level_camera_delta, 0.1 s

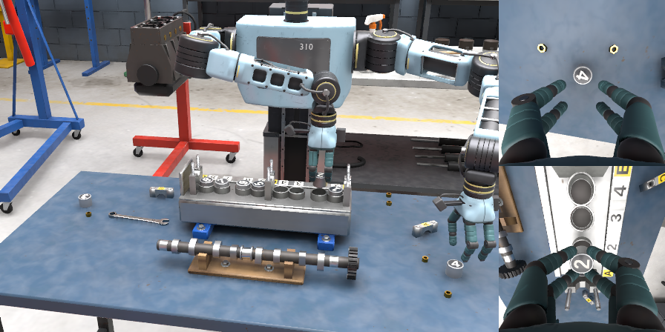R 171 562 1185, 1 100 0, 19 0 98, 12, tips 19 -14 130, 19 14 130, -19 11 130, -19 -11 130. L 469 645 988, 0 100 0, -8 0 100, 44, tips 18 30 131, 19 -30 131, -19 -30 131, -19 30 131. Base. Camera 1516, 0 41 91, 100 1 0

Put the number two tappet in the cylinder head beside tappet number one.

R498500501500500500488t500509496i502484493m502489495r502512495 L499499500500500500501t500500500i500500500m500500500r500500500 B500500500
